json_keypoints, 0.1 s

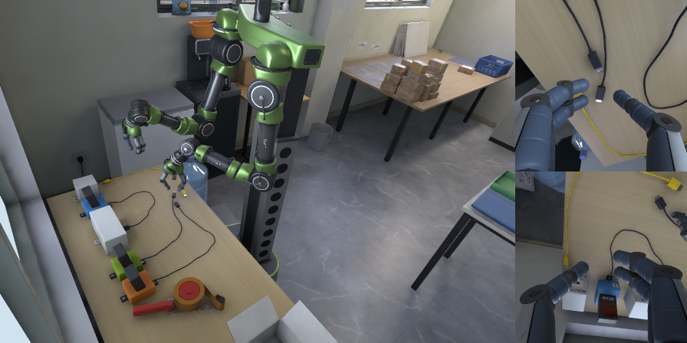R 520 -144 1022, 0 1 -100, -52 86 1, 31, tips 0 -24 145, 12 23 146, -12 23 146. L 378 11 892, 1 1 -100, 97 -26 1, 30, tips 0 24 145, 12 -23 147, -12 -23 147. Base. Camera 600 1173 1906, -39 -70 -60, -91 40 13
{"right": {"points": [520.1, -145.4, 1141.5, 532.8, -166.0, 1021.3, 506.6, -122.7, 1021.8], "thumb": [0.0, -24.4, 145.3], "index": [11.5, 23.4, 146.5], "middle": [-11.5, 23.5, 146.4]}, "left": {"points": [376.9, 9.0, 1012.4, 402.6, 4.4, 892.6, 354.1, 17.3, 892.2], "thumb": [0.0, 24.0, 145.4], "index": [11.5, -23.3, 146.7], "middle": [-11.5, -23.3, 146.7]}, "base": [0.0, 0.0, 0.000]}

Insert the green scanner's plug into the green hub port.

{"right": {"points": [512.0, -174.0, 1142.2, 524.9, -195.1, 1022.0, 498.3, -151.8, 1022.4], "thumb": [0.0, -24.7, 145.1], "index": [11.5, 23.0, 146.4], "middle": [-11.5, 24.1, 147.0]}, "left": {"points": [373.5, -23.8, 971.8, 397.2, -32.4, 851.8, 350.1, -14.3, 851.8], "thumb": [0.0, 24.3, 145.5], "index": [11.5, -23.4, 146.2], "middle": [-11.5, -23.4, 146.2]}, "base": [0.2, 0.1, 0.000]}
